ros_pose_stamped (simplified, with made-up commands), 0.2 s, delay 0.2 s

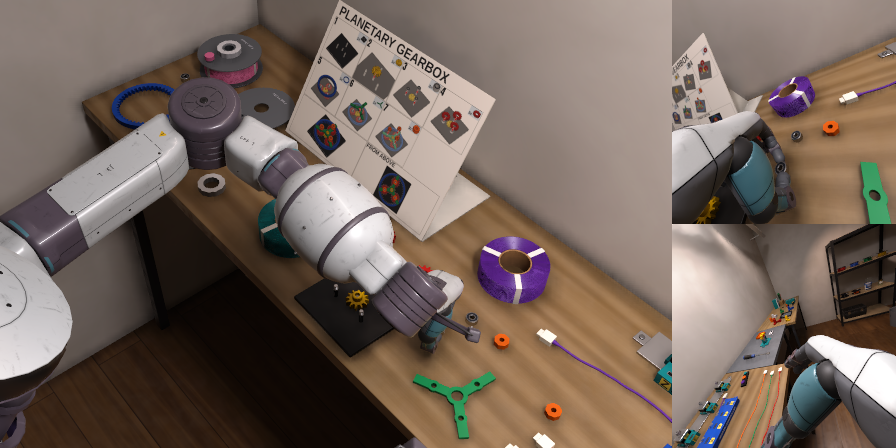R 647 -412 273, 77 14 -62, 16 -99 -2, 119, tips 21 -14 152, 30 130 154, 6 130 155. L 810 71 5, 3 2 -100, -72 -70 -3, 7, tips 24 -37 132, 27 -75 135, 9 -54 86. Base. Camera 318 -625 1143, 27 63 -72, 92 -39 0
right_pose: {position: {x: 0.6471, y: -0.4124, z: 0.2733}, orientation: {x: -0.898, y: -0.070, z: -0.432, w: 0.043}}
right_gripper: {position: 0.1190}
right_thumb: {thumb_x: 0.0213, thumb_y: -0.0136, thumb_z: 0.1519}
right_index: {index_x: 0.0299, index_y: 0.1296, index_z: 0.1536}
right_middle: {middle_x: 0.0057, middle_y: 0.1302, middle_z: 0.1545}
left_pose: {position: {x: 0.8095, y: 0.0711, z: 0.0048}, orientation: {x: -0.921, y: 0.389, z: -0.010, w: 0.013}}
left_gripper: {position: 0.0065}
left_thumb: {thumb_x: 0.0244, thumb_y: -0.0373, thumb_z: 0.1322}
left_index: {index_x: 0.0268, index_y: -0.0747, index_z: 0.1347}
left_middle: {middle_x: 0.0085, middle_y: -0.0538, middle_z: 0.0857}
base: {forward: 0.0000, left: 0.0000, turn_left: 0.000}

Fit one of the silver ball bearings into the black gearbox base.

right_pose: {position: {x: 0.6466, y: -0.4125, z: 0.2738}, orientation: {x: -0.898, y: -0.070, z: -0.433, w: 0.044}}
left_pose: {position: {x: 0.7742, y: 0.1085, z: 0.0498}, orientation: {x: -0.921, y: 0.389, z: -0.010, w: 0.013}}
left_gripper: {position: 0.0041}
left_thumb: {thumb_x: 0.0244, thumb_y: -0.0393, thumb_z: 0.1323}
left_index: {index_x: 0.0266, index_y: -0.0727, index_z: 0.1345}
left_middle: {middle_x: 0.0085, middle_y: -0.0550, middle_z: 0.0809}
base: {forward: 0.0001, left: 0.0001, turn_left: 0.000}
